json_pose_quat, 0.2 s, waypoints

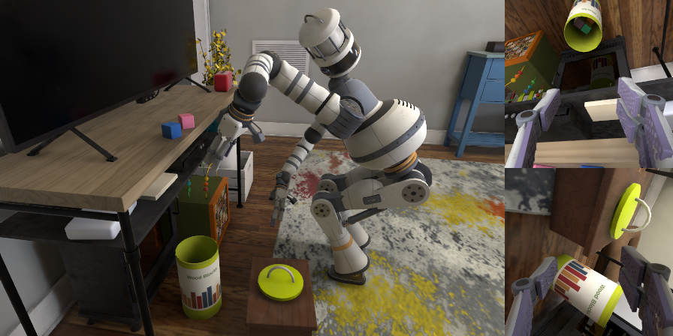R 337 91 241, -10 87 -48, -38 41 83, 70. L 397 487 706, 47 -10 -88, 12 99 -5, 64. Camera 39 1196 1046, 31 -85 -43, -94 -34 0
{"right": {"position": [0.337, 0.091, 0.241], "rotation": [0.057, -0.190, 0.838, 0.508], "gripper": 0.070}, "left": {"position": [0.397, 0.487, 0.706], "rotation": [0.244, 0.051, 0.968, -0.038], "gripper": 0.064}}

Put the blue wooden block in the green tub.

{"right": {"position": [0.336, 0.091, 0.242], "rotation": [0.058, -0.190, 0.838, 0.508]}, "left": {"position": [0.427, 0.487, 0.758], "rotation": [0.229, 0.075, 0.970, -0.031]}}
